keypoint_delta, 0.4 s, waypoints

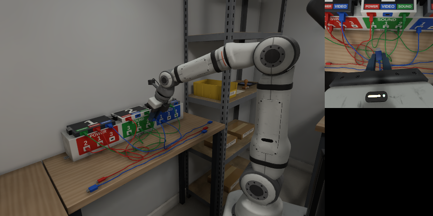R -59 322 838, -38 86 33, 66 0 75, 18. Camera 481, -1 31 95, 100 5 0

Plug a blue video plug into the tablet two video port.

R448517583519500525499500494
